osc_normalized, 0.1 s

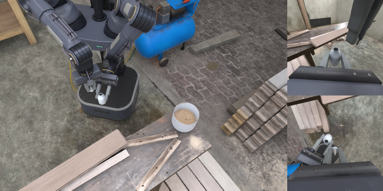R 519 140 176, 0 0 -100, 64 -77 0, 20. L 515 180 102, 92 -1 -39, -1 -100 0, 36. Camera 1061 476 1013, -55 -9 -83, -20 98 3

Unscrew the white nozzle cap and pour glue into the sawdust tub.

[0.000, 0.000, 0.000, 0.000, 0.000, 0.000, 1.00, -0.014, 0.140, 0.035, -0.003, 0.005, 0.058, 0.44]
